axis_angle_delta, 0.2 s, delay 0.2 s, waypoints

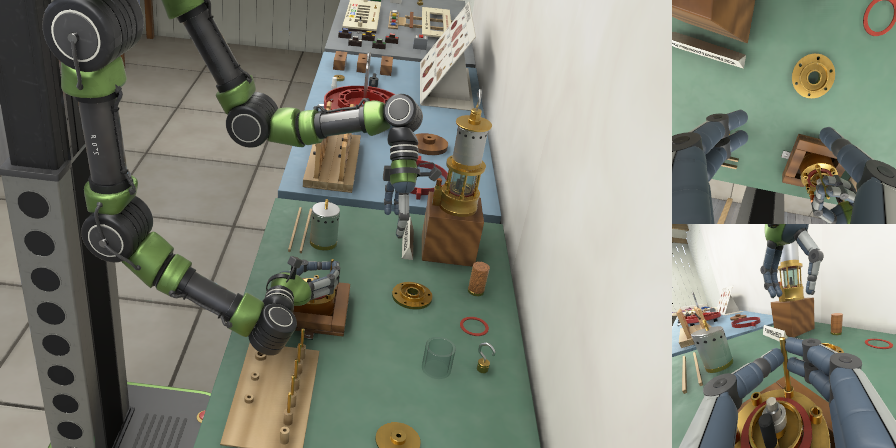R 476 -46 958, 64 77 -1, 77 -64 -2, 0, tips 0 -8 145, 12 9 146, -12 9 146. L 609 79 1021, 0 0 -100, 19 -98 0, 74, tips 0 46 145, 12 -45 147, -12 -45 146. Base. Camera 532 -1344 1901, -3 84 -54, 99 9 8

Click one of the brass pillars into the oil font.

right position: -0.1 -0.1 0.1; rotation: -0.66 -0.30 -0.69 0.7; thumb: 0.0 1.8 -1.0; index: 0.0 -1.7 -0.8; middle: 0.0 -1.6 -0.8
left position: 0.0 -0.1 0.0; rotation: -1.00 0.04 0.07 0.2; thumb: 0.0 0.0 0.0; index: 0.0 0.0 0.0; middle: 0.0 0.0 0.0
base: 0.0 0.0 0.0
